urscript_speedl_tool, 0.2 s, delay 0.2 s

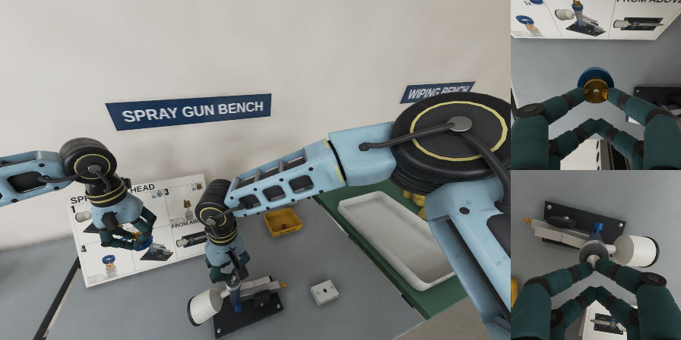R -67 443 232, -1 100 0, -84 -1 -54, 1, tips 15 -10 128, 19 7 128, -19 4 130, -19 -5 130. L -289 373 266, 0 100 0, 95 0 32, 18, tips 19 17 130, 19 -17 130, -19 -4 125, -19 5 125. Base. Camera 634, 0 54 84, 100 0 0

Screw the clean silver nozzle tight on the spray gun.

speedl(in_tool([0.000, 0.000, 0.000, 0.00, 0.00, 0.00]), a=5) # right
rq_move(184) # right
set_thumb([0.000, -0.028, 0.007]) # right
set_index([0.000, 0.036, 0.008]) # right
set_middle([0.000, 0.018, 0.004]) # right
set_ring([0.000, -0.017, 0.004]) # right
speedl(in_tool([0.000, 0.000, 0.000, 0.00, 0.00, 0.00]), a=5) # left
rq_move(248) # left
set_thumb([0.000, 0.000, 0.000]) # left
set_index([0.000, 0.000, 0.000]) # left
set_middle([0.000, 0.000, 0.000]) # left
set_ring([0.000, 0.000, 0.000]) # left
set_base([0.000, 0.000, 0.00])
